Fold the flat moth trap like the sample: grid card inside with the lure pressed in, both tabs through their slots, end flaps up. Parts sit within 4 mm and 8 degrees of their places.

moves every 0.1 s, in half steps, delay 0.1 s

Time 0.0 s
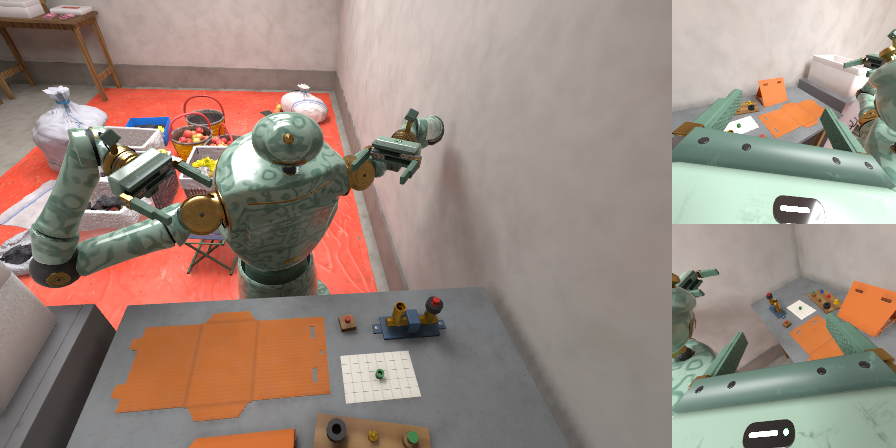C542 R439598370590529469465506406110e359642362 L531597401448508415416512552110e592619507

hold
R499496503 L499496503
R499488503e499490503 L499488503e497488503
R497478503e498482505 L498476505e493472509
R496468506497500499500e496472508 L498466505497500499500e492458512
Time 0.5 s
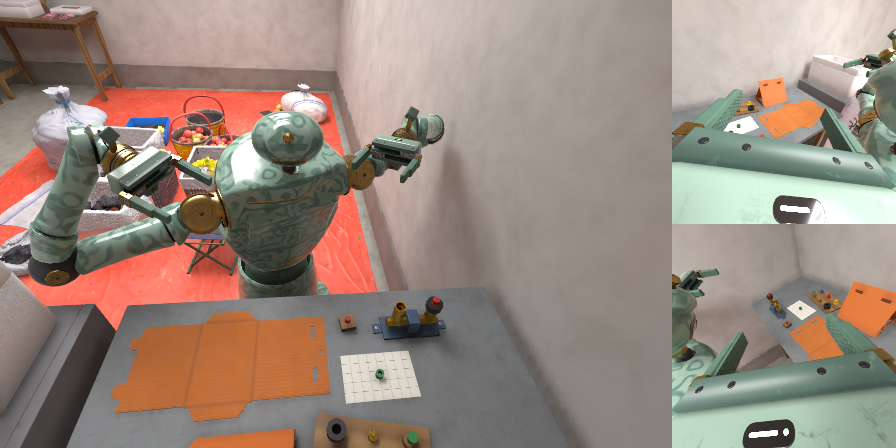C542 R439595370590529469465506406110e358640363 L531595401448508415416512552110e591617508

R498460505e493464511 L498460505e490448512
R500452504e492454514 L499454503e488440513
R499444503e488446519 L499444503e487436511
R499442503e487444522 L498442501e488436509
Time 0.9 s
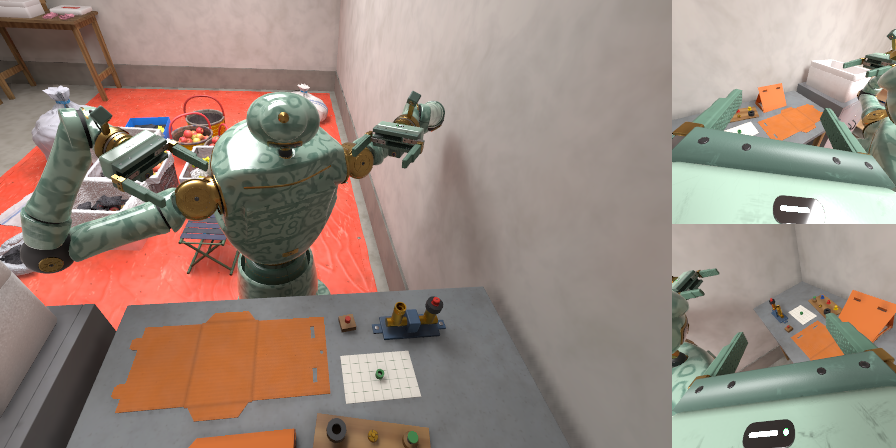C542 R438585371590529468466505406110e356630366 L531585402448507415416513552110e589604511

R499450503e489452517 L499450503e490442508
R498452501e492456514 L500452500e490444508
R500456500e492460514 L502456499e492448507
R500460500e494462513 L500460500e494452507
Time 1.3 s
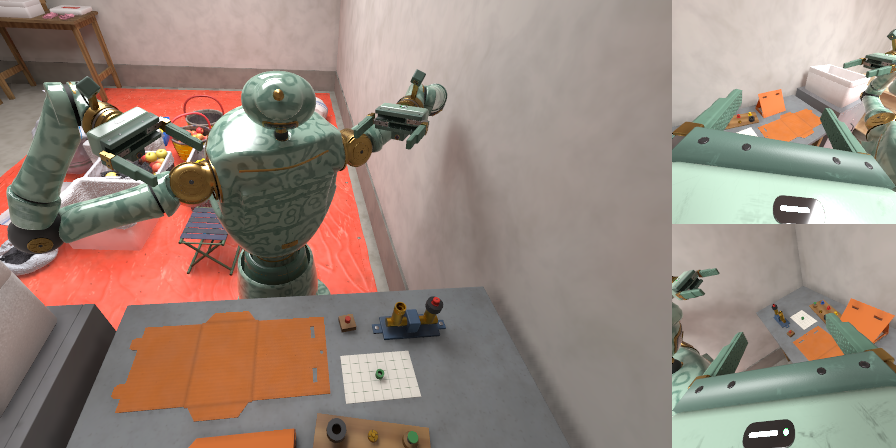C542 R438575371590529468466505406110e354620370 L530574402448507415416513552110e587592512

R499458503e494460513 L501458502e494452507
R499458503e493460511 L501458502e494450507
R500456500e494458513 L500458500e493448505
R500454500e492456514 L500456500e493448505
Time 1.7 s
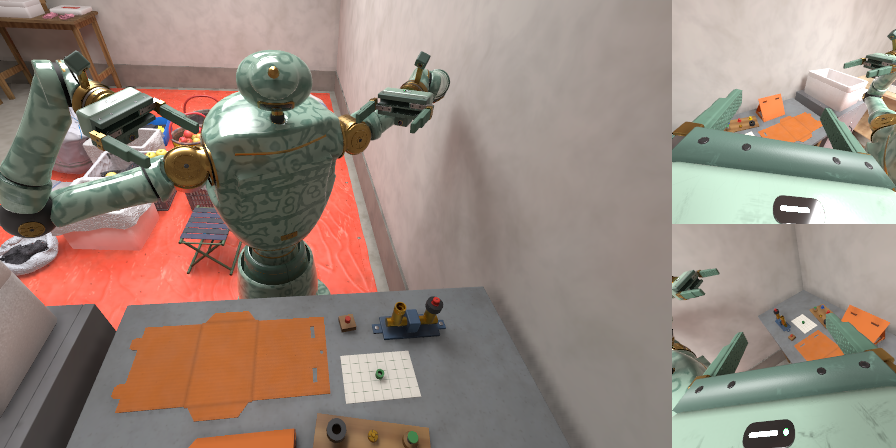C542 R438566371590529468466505406110e353612372 L530566402448507415416513552110e585582513

R500456500e492458514 L500458500e493450505
R500458500e492458514 L500458500e495452504
R500458500e492458514 L500456500e494452502
R500458500e493460511 L502460499e495454504
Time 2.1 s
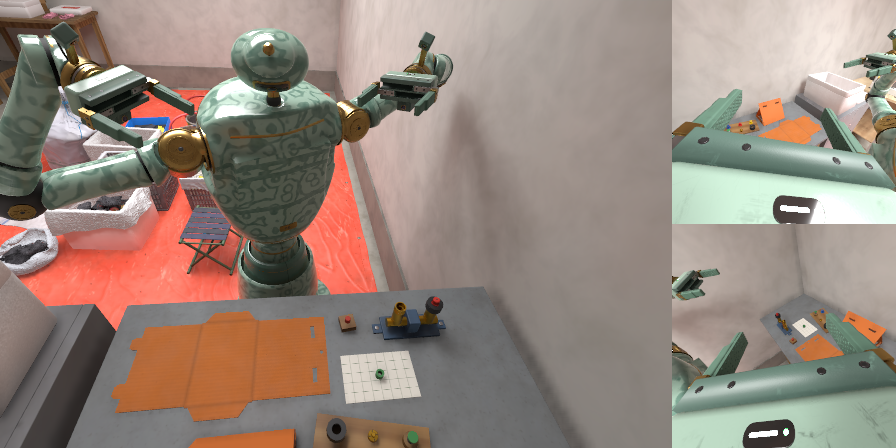C542 R438557371590529468465505406110e351602375 L530556402448507415416513552110e584572514

R500460500e495460510 L502460499e495454504
R500460500e495460510 L500460500e496454501
R500456500e492456514 L500458500e496452501
R500454500e492452514 L500456500e494450502
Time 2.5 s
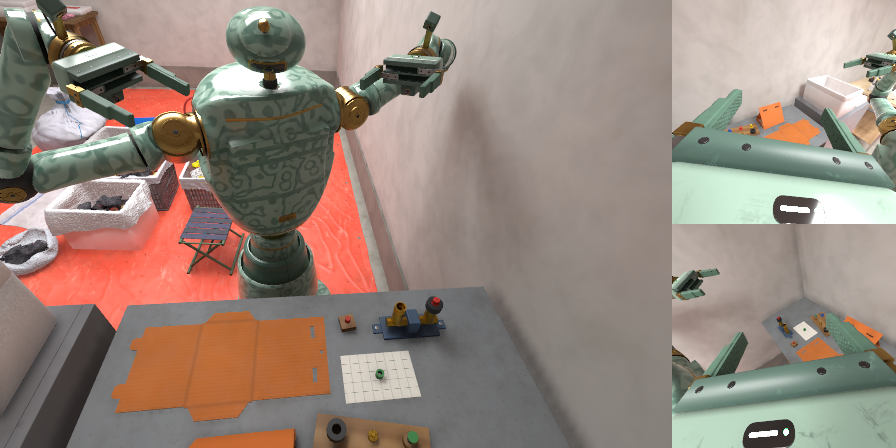C542 R438549371590529468465505406110e350593378 L531548402448507415416513552110e583562515

R500458500e493454511 L502458499e494450502
R500460500500500500500e495458510 L501460497e496452501
R501464497e498462505 L501464497e498454501
R501470497e501470502 L502472499502500499500e498460501
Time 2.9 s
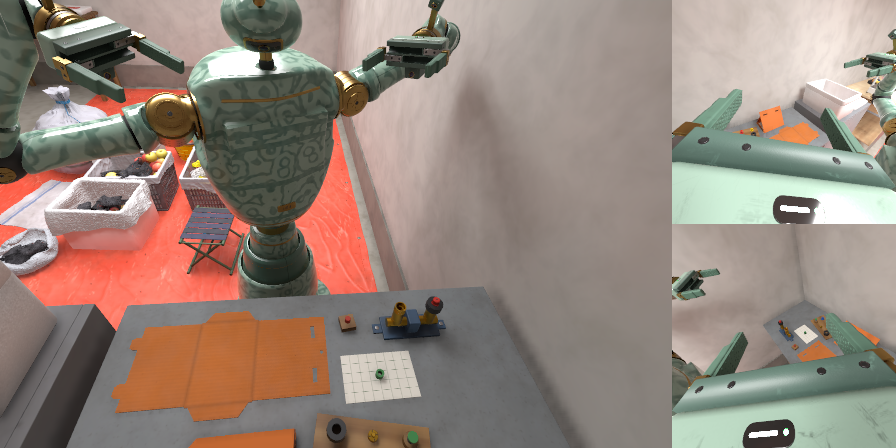C542 R438540370590529468465505406110e349584380 L531540401448507415416513552110e583552515

R502480499e501480502 L502480499e498472501
R502490499502500499500e499490503 Le500490500
Re497496503 L501498497
hold
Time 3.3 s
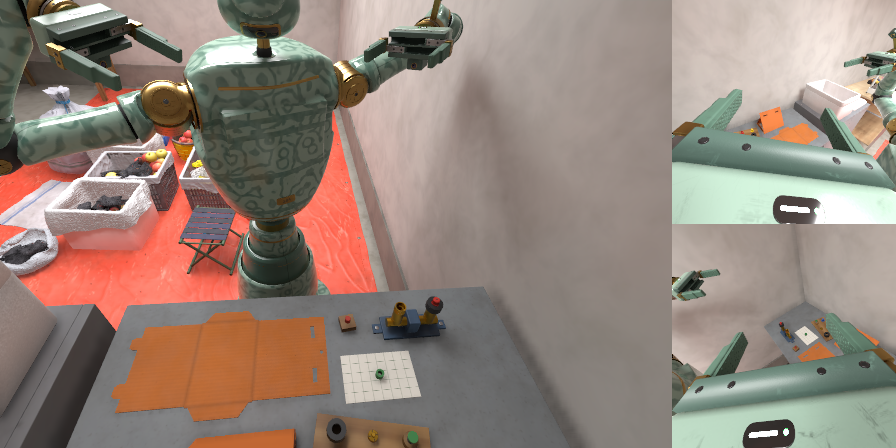C542 R439538370590529469465506406110e349582380 L531538401448508415416513552110e583548515

R498498501
hold
hold
L501498502501498502500
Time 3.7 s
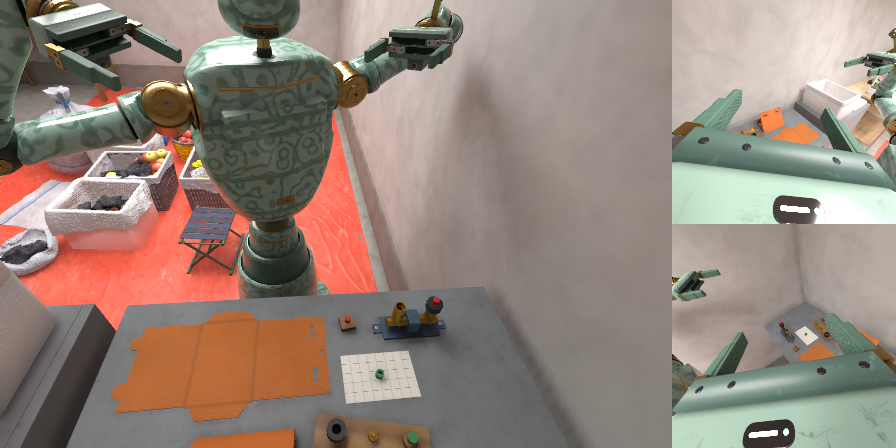C542 R439538370590529468465506406110e349582380 L531537401448508415416513552110e583548515

L508502504503498503500
L518506504506496504500
L530512506509494507500
L541520508512492510500
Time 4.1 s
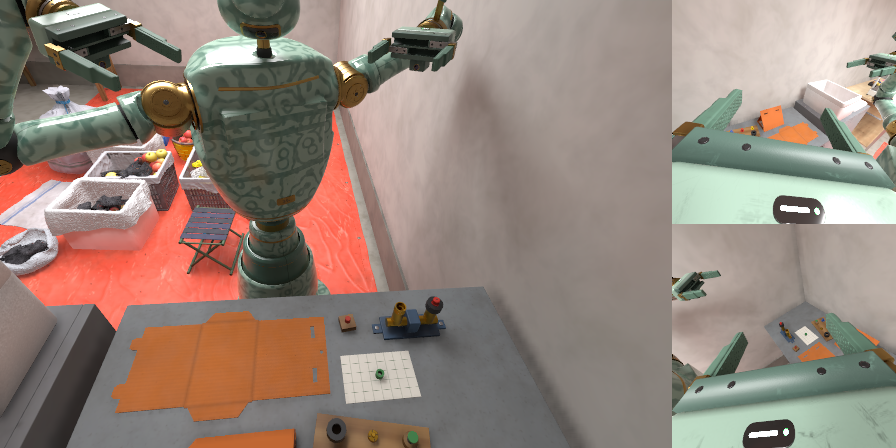C542 R439538370590529468465506406110e349582380 L535539401450509414414508550110e582550517

L550528509516490513500e504530518
L559536510520488518500
L566544512523486521500
L569554513526486524500
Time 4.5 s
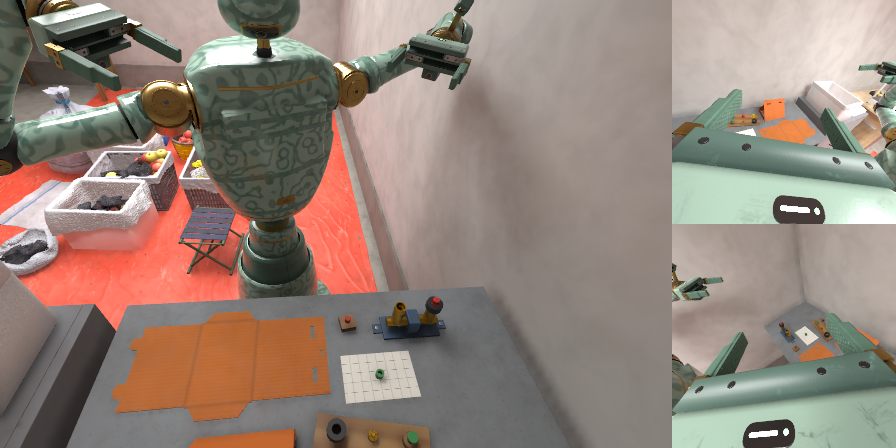C542 R439538370590529469465506406110e349582380 L547546403456515411410490543110e583557521

L569566513532484529500
L566580512535482532500e508558510
L562590511538482535500e511568500
L553602506544482537500e514568491
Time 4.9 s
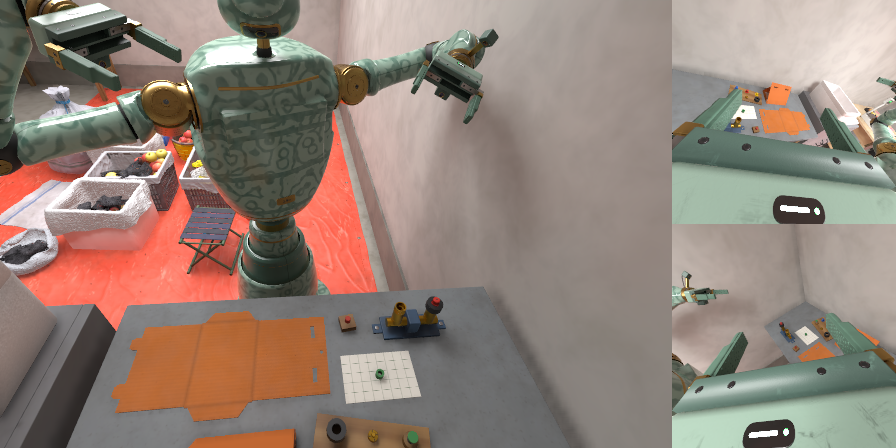C542 R439538370590529469465506406110e349582380 L561562406462527412412461526110e585570523

L543612501548482538500e512560485
L531620497551482539500e513558472
L516622492554482537500e515556460
L503624486557482532500e517552447
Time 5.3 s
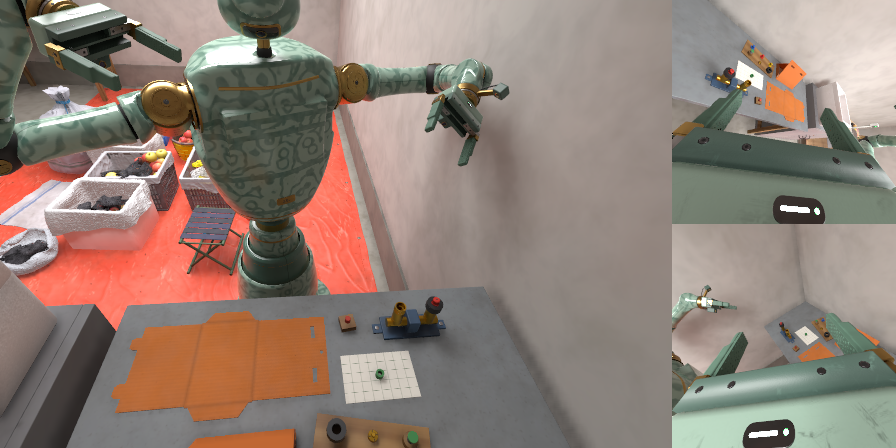C542 R439538370590529468465506406110e349582380 L568587405462547420426433496110e588583518

L494626483561480526500e518546438
L486620484561480520500e516536428
L483610483561478514500e515526424
L482602485560474506500e512514419
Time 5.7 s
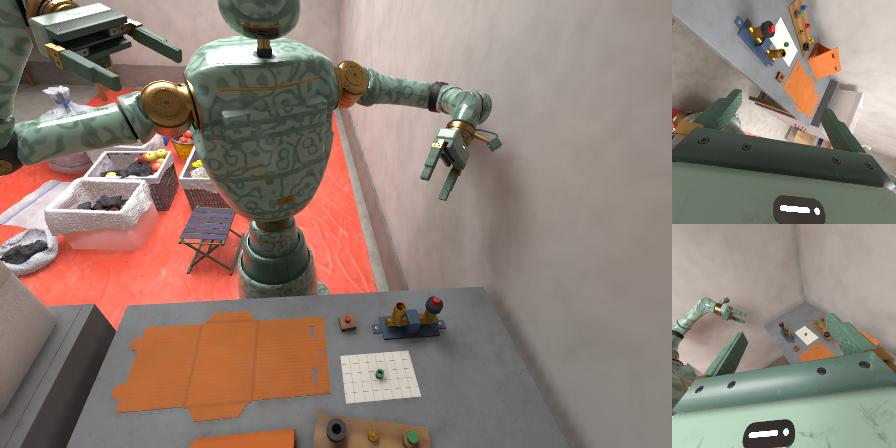C542 R439538370590529468465506406110e349582380 L566612401463571441441433456110e591591503

L487590488558470496500e510504417
L495578491555468488500e508494418
L502564495548468480500e504482419
L512552498542466474500e501476427
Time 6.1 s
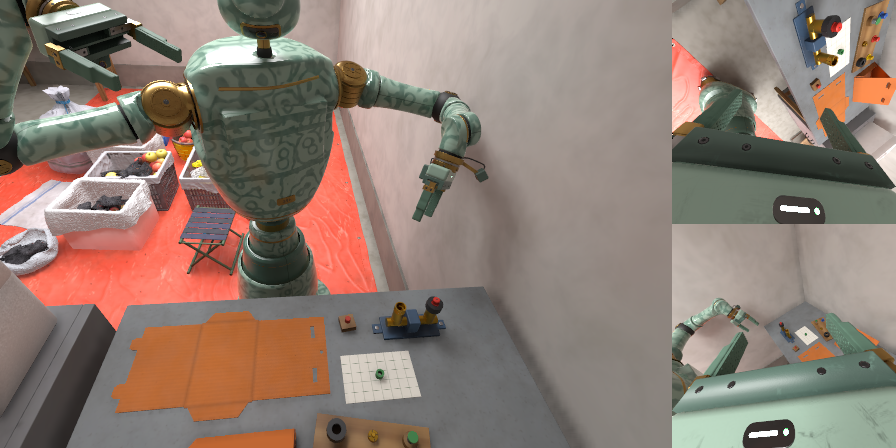C542 R439538370590529468465506406110e349582380 L565629399479592466451461422110e593591487

L519538499536464470500e498470432
L525526499529464468500e496468437
L530514500522466466500e495466446
L532504501515468467500e493466453
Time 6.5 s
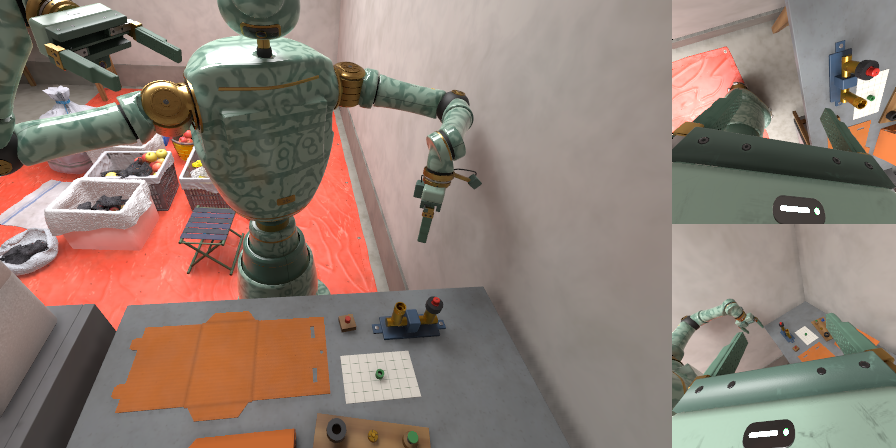C542 R439538370590529468465506406110e349582380 L570635398507599485469488406110e592584474

L533498503512472468500e492468462
L530494502509476471500e493472469
L526492501504482477500e492476473
L517494500502486482500e496482482
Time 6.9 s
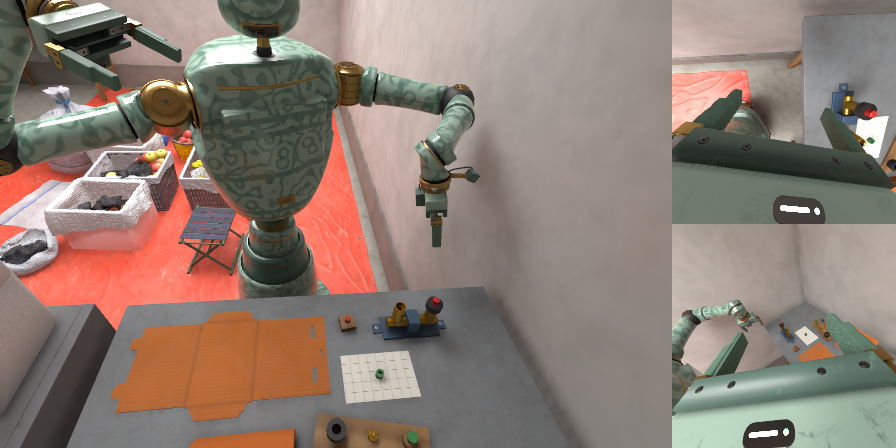C542 R439538370590529468465506406110e349582380 L576635398529596495485499401110e591578467

L511494502500490489500
L504496500
hold
L500500500
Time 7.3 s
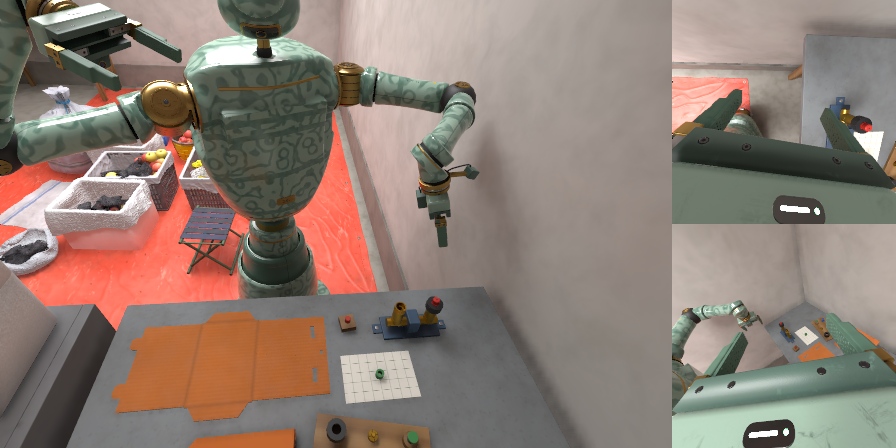C542 R439538370590529468465506406110e349582380 L578634398534594496489500401110e590577466

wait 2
B501501496
B504503487
B507507473
B511510460
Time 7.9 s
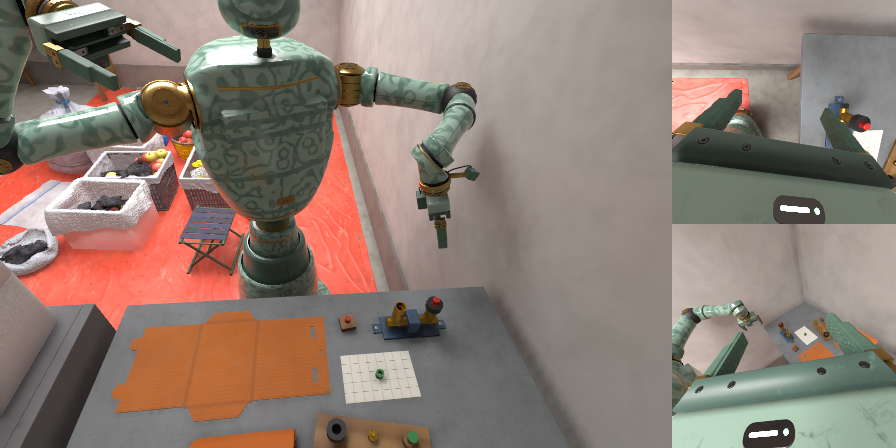C542 R437538370590529466463506407110e347582383 L577634395534594495487500401110e592577460

B515513448
B518515439
B519516431
B521517425
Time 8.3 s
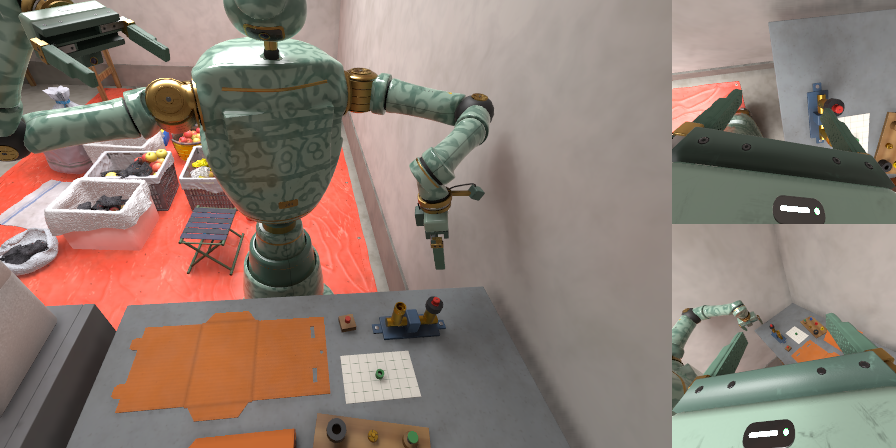C542 R430538371583529453449506414110e343582400 L572634374532594490471500404110e596577433

B522518422
B522518422
B521518425
B520517430
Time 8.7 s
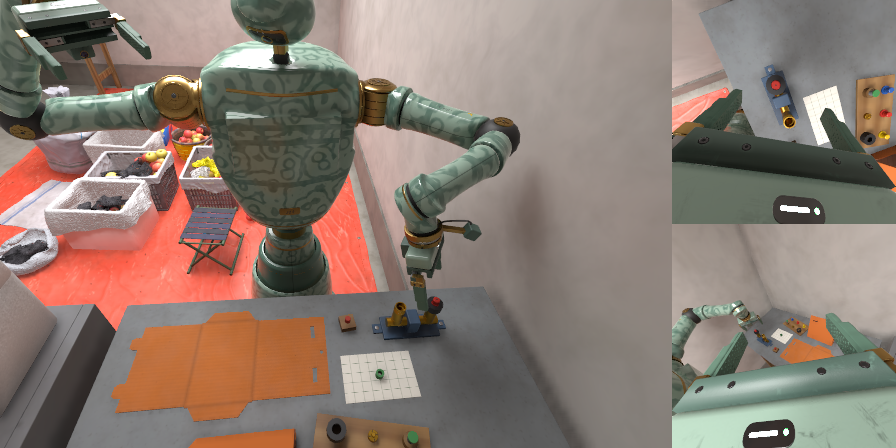C542 R419538375570529435431506428110e340582422 L558634345529594483451500413110e595577398

B518515438
B515512447
B512510458
B508507471
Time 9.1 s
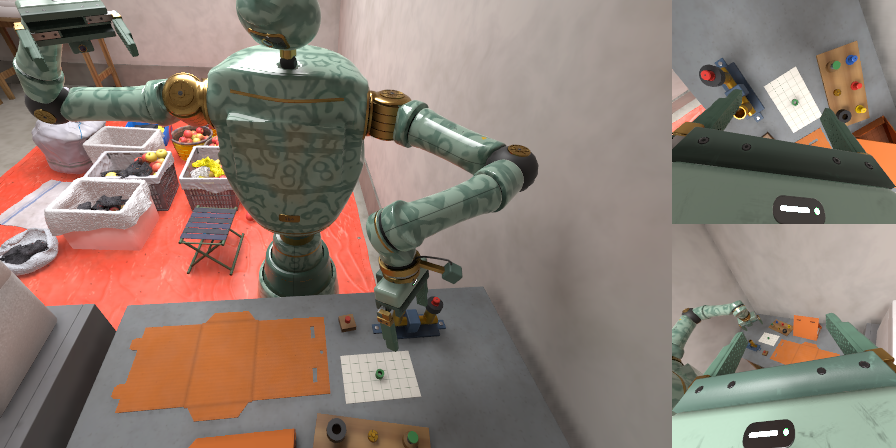C542 R411538379558529424419506441110e342582438 L543634326526594478436500423110e590577373

B504504485
hold
hold
hold
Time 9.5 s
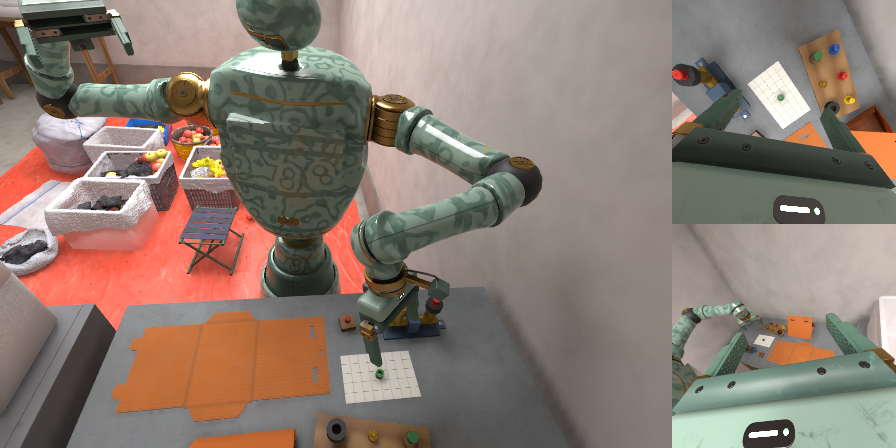C542 R409538380555529422417506444110e342582441 L539634322525594477433500426110e588577369

hold
L500502500
L500512500
L498526501500500500460
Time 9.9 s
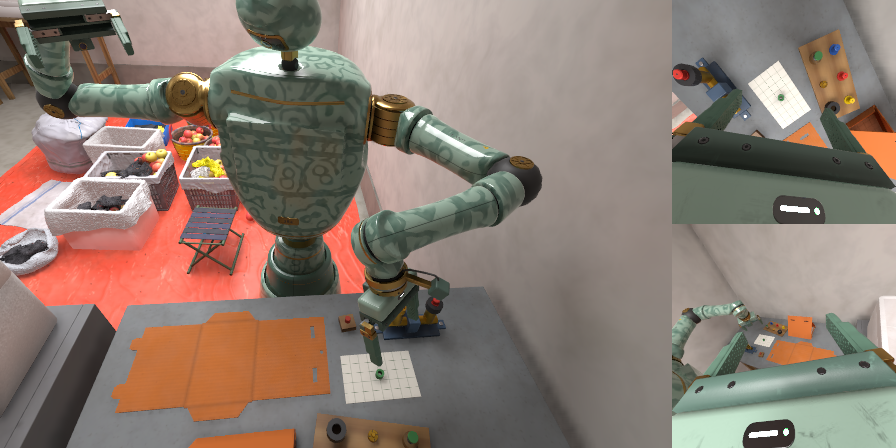C542 R409538380555529422417506444110e342582441 L539635322525594477433500426110e588577369

L498552501500500500460
L497576499500500500460
L496592500500500500474
L496598500
